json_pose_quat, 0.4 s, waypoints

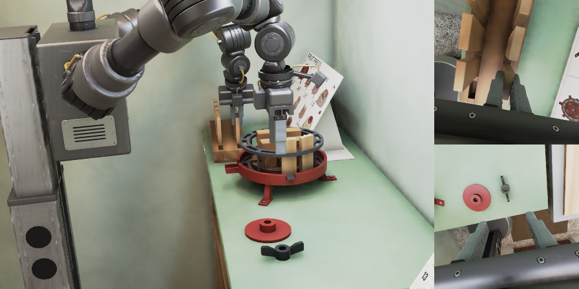R 430 -358 272, 0 0 -100, -8 -100 0, 60. L 477 320 110, 3 24 -97, 99 -12 0, 11. Base. Camera 141 -1444 676, 14 93 -34, 98 -17 -6
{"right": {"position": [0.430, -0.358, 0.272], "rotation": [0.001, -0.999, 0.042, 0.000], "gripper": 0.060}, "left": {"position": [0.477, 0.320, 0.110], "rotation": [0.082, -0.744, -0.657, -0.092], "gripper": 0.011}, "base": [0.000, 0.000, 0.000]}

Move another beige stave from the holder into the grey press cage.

{"right": {"rotation": [-0.002, -0.999, 0.043, -0.002]}, "left": {"position": [0.477, 0.321, 0.141], "rotation": [0.082, -0.744, -0.656, -0.092], "gripper": 0.000}}
